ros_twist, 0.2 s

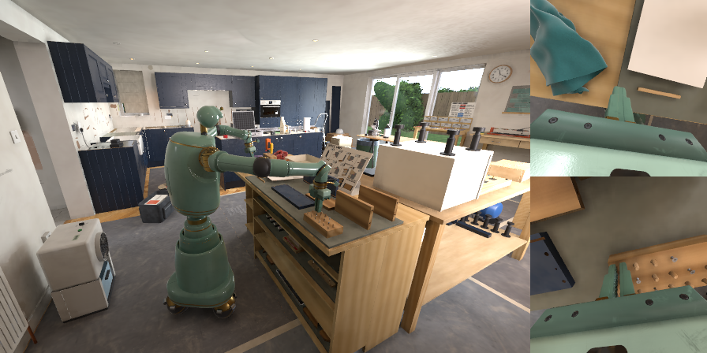R 534 -553 912, 0 1 -100, 1 -100 -1, 6. L 504 241 985, 26 -2 -97, 0 -100 2, 0. Base. Camera -127 -1356 1431, 39 86 -32, 91 -42 -1

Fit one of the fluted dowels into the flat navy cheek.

right_twist: {linear: {x: 0.000, y: 0.000, z: 0.000}, angular: {x: 0.00, y: 0.00, z: 0.00}}
right_gripper: {position: 0.000}
left_twist: {linear: {x: 0.000, y: 0.000, z: 0.000}, angular: {x: 0.00, y: 0.00, z: 0.00}}
left_gripper: {position: 0.000}
cmd_vel: {linear: {x: 0.000, y: 0.000}, angular: {z: 0.00}}
